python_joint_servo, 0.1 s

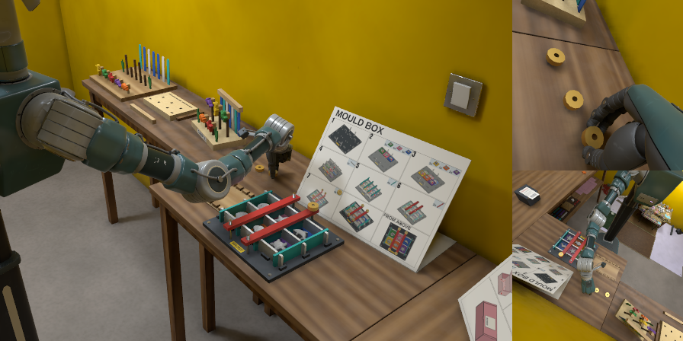R joints 49 19 -21 51 46 -63 -31, 724 -201 26, 0 0 -100, 86 50 0, 21, tips 15 27 124, 24 63 126, 6 64 126, -10 41 58, -22 40 53. Torso joints 704. Base. Camera -449 -973 833, 70 50 -50, 59 -81 2
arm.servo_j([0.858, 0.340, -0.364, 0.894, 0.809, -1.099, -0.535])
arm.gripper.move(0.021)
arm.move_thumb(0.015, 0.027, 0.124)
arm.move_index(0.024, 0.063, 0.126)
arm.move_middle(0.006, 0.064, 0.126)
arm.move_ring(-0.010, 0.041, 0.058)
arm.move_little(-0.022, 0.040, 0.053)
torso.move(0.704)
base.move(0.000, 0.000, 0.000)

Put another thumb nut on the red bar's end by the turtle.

arm.servo_j([0.824, 0.405, -0.344, 1.055, 0.849, -1.213, -0.522])
arm.gripper.move(0.006)
arm.move_thumb(0.017, 0.046, 0.119)
arm.move_index(0.022, 0.053, 0.123)
arm.move_middle(0.006, 0.055, 0.122)
arm.move_ring(-0.010, 0.042, 0.057)
arm.move_little(-0.021, 0.040, 0.053)
